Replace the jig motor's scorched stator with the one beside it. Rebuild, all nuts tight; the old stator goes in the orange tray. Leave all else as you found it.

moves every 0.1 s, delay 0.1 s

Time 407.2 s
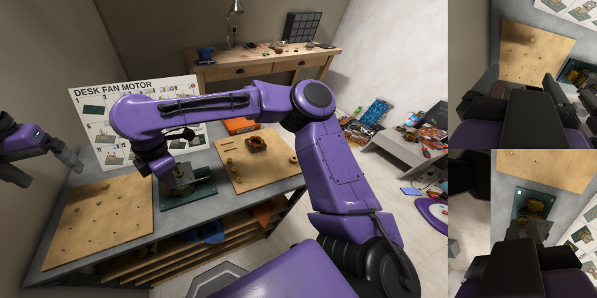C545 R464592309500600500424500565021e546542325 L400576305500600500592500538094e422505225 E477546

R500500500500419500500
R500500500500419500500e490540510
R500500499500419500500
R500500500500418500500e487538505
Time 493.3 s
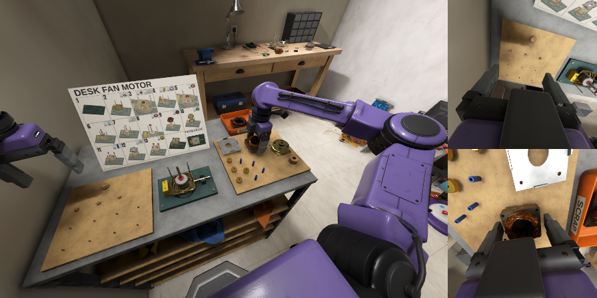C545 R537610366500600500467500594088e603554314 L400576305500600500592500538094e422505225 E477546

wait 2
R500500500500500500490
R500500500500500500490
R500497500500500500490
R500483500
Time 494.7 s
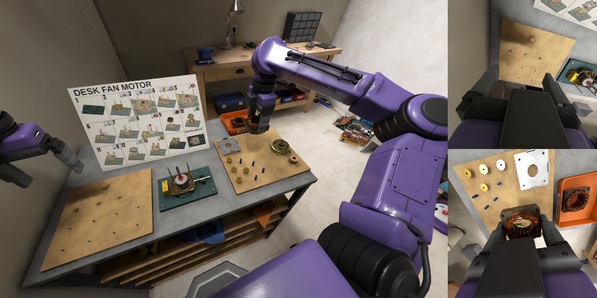C545 R531581362500600500467500594073e598543312 L400576305500600500592500538094e422505225 E477546

R441493458e472480505
R439496457
R439498456
R439498456
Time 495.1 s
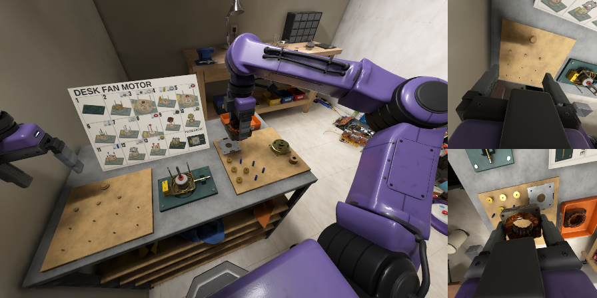C545 R513579350501600500467500594073e589536313 L400576305500600500592500538094e422505225 E477546

R439498456
R439498456e456482502
R439498456
R439498456
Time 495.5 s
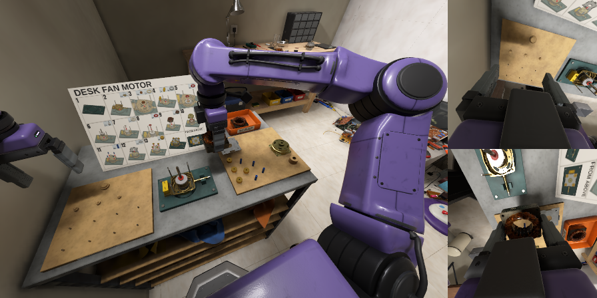C545 R496579338501600500467500594073e576529314 L400576305500600500592500538094e422505225 E477546

R439499457
R443502460e451491495
R450508464500501501500
R466518475
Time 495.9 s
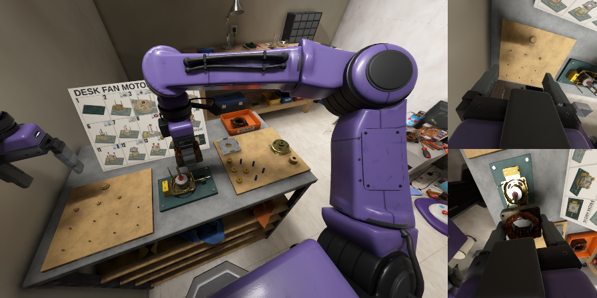C545 R476579324501600500467500594073e560524313 L400576305500600500592500538094e423505225 E477546

R482527486
R493528495
R499523499
R500513500
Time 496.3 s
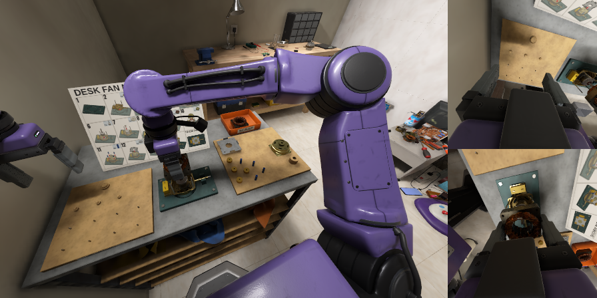C545 R469587319500600500468500595073e552525314 L400576305500600500592500538094e423505225 E477546

hold
hold
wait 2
R500500500
R500501500
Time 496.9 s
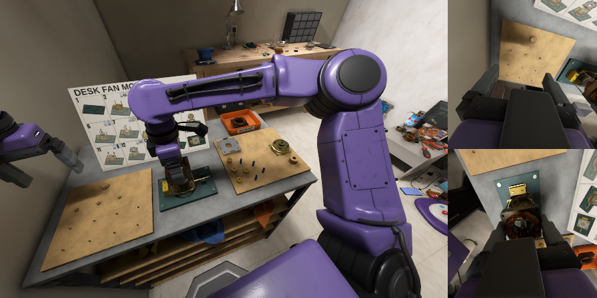C545 R469590319500600500468500595073e552526315 L400576305500600500592500538094e422505225 E477546

R500502500
R500502499
R500503499
R500503499
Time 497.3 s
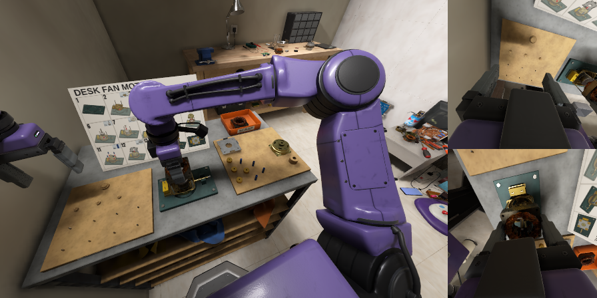C545 R469591319500600500468500595073e552526315 L400576305500600500592500538094e422505225 E477546

hold
hold
hold
hold
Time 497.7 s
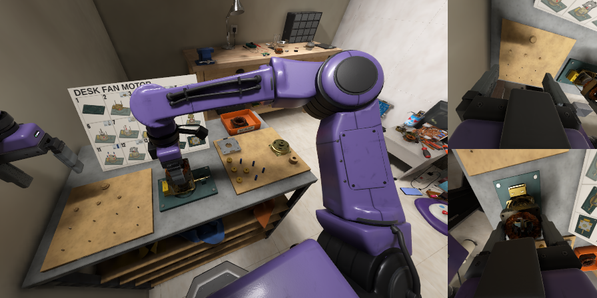C545 R469592319500600500468500595073e552526315 L400576305500600500592500538094e422505225 E477546

R500507500
R500515500
R500521500e499510508
R500521500
R500516500
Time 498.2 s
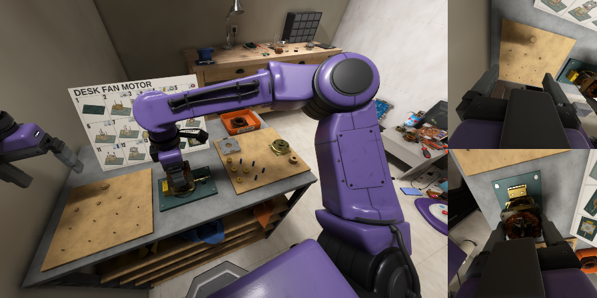C545 R469596319500600500468500595073e552528316 L400576305500600500592500538094e422505225 E477546

R501512499
hold
hold
hold
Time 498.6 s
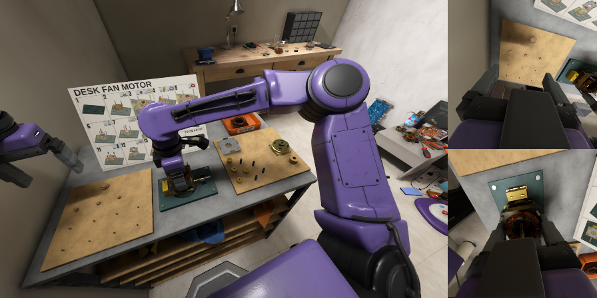C545 R469601319500600500468500595073e551530318 L400576305500600500592500538094e422505225 E477546

R500499500
hold
hold
R500504500
R500510499
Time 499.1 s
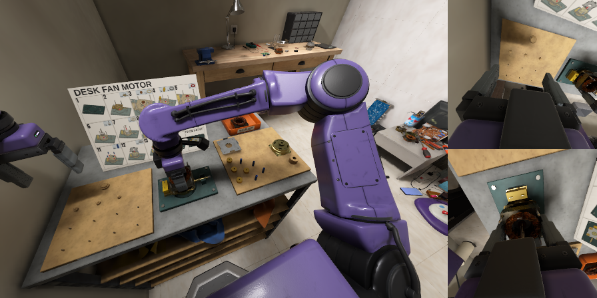C545 R469601319500600500468500595073e551530318 L400576305500600500592500538094e422505225 E477546

R500513499
R500511500
R500506500
hold
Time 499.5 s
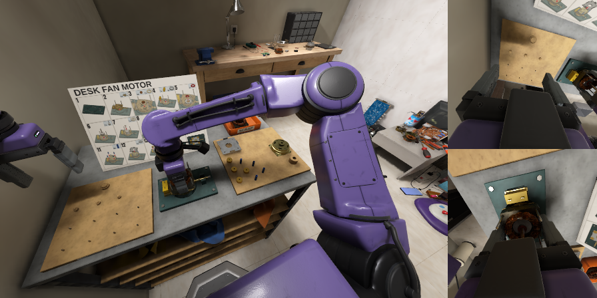C545 R469605319500600500468500595073e551531319 L400576305500600500592500538094e422505225 E477546

hold
hold
hold
R501500499500500500515
hold
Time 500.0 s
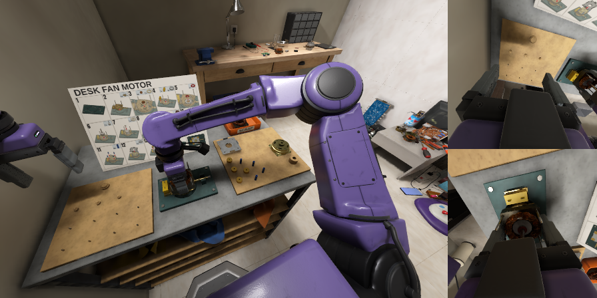C545 R469606319500600500468500595073e550531319 L400576305500600500592500538094e422505225 E477546

hold
R500501500
R500494500
R500481500
R500468500
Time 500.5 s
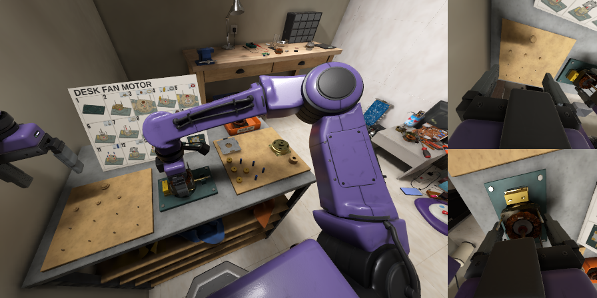C545 R469606319500600500468500595088e550531319 L400576305500600500592500538094e422505225 E477546

R500459500e506488492
R503454501
R508450504
R521456510
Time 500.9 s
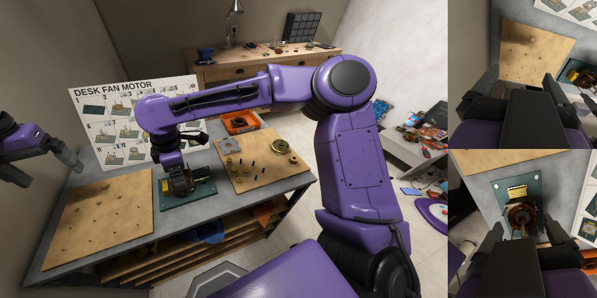C545 R469596319500600500468500595088e552528317 L400576305500600500592500539094e422505226 E477546

R538471518
R554486526e552506502
R563495530
R567499532499500500500
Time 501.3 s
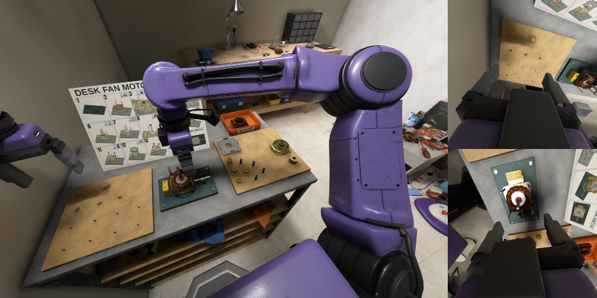C545 R478584324500600501468499595088e562525314 L400576305500600500592500538094e423505226 E477546

R567500532
R567501532e558522495
R567501532e555524493
R568501533e552526491
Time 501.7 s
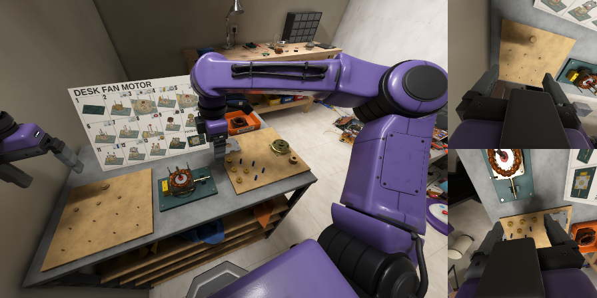C545 R499583334499600500468500595088e581530314 L400576305500600500592500538094e422505225 E477546

R568502533e548527489
R568501532e545528487
R568501532
R568501532
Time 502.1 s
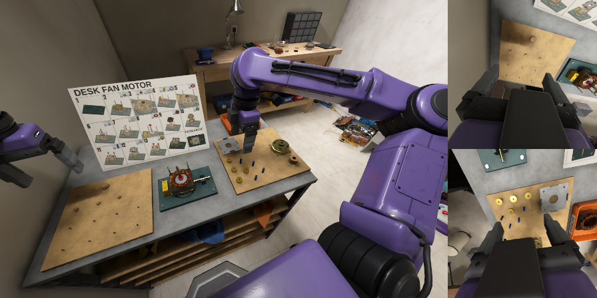C545 R520583344499600500468500595088e597539311 L400576305500600500592500538094e422505225 E477546

R568502533
R568501533500499499500
R568501533
R565507531
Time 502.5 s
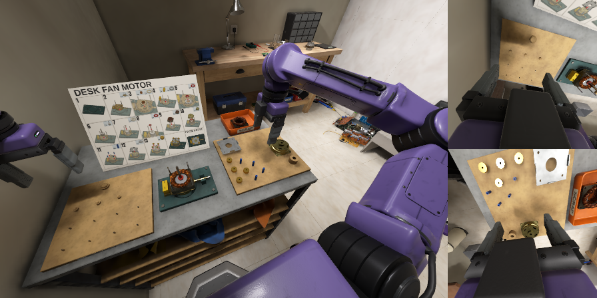C545 R541583354499600500467500595088e608547306 L400576305500600500592500538094e422505225 E477546

R560519529
R548533523
R531544515
R515542507
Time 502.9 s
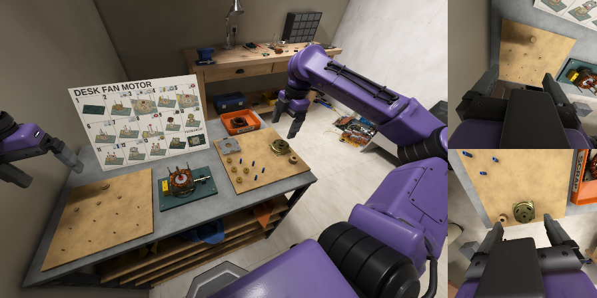C545 R560587363499600499467500594088e614555303 L400576305500600500592500538094e422505225 E477546

R506529502
hold
hold
hold
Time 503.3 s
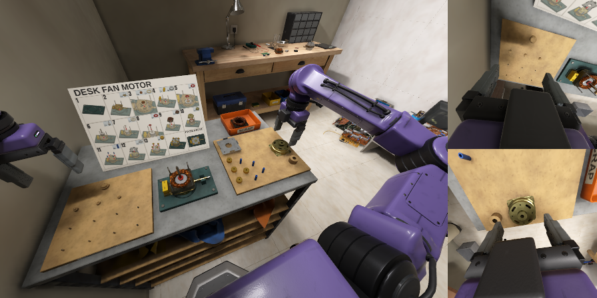C545 R564598365500600499467500594088e616560301 L400576305500600500592500538094e422505225 E477546

hold
hold
R499510500500500500503
R500520500
R500531500
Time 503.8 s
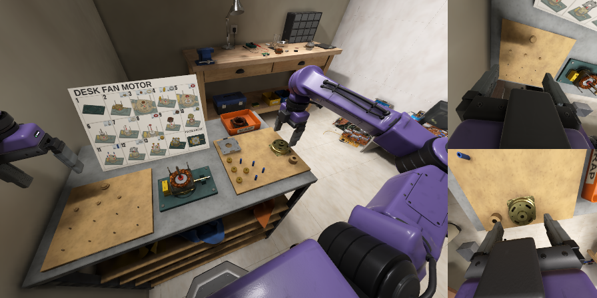C545 R564599365500600500467500594091e616561301 L400576305500600500592500538094e422505225 E477546

R500535500500499500500
R500533500
R500528499
R500518500501500500500
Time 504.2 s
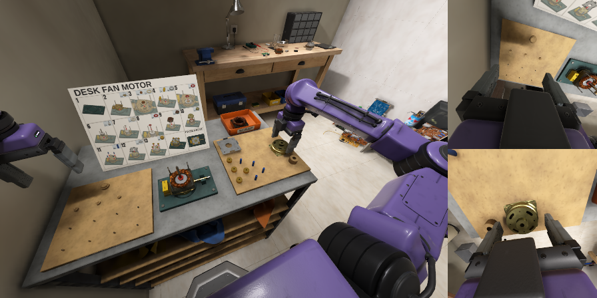C545 R564609365500600499466501594091e617564301 L400576305500600500592500538094e422505225 E477546

hold
hold
hold
hold
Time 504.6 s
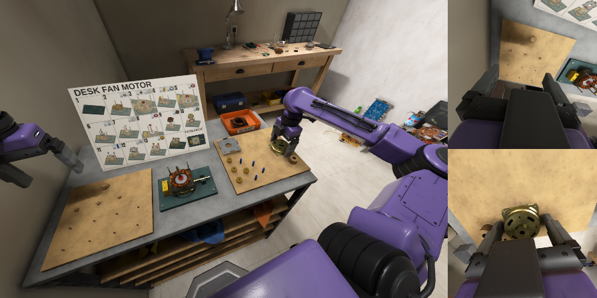C545 R564613365500600500466500594091e618565301 L400576305500600500592500538094e422505225 E477546

R500500499500500500460
R500500500500500500460
R500500500500500500460
R500500500500500500490
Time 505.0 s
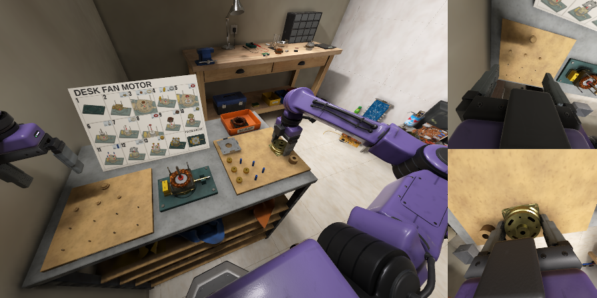C545 R564613365500600500466500594076e618565300 L400576305500600500592500538094e422505225 E477546

R500497500500500500490
R500482500500500500490
R500464500
R500445500e495487504
R498434499
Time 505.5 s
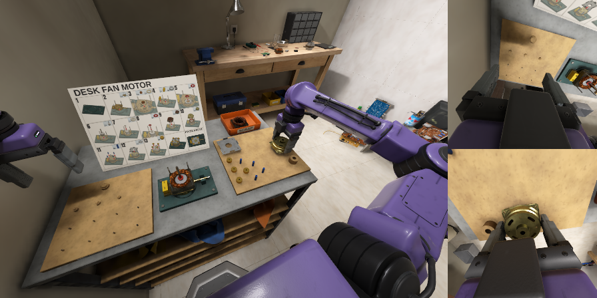C545 R564607365500600500466500594076e617564300 L400576305500600500592500538094e422505225 E477546

R490432495
R479436490
R463453482
R448472474
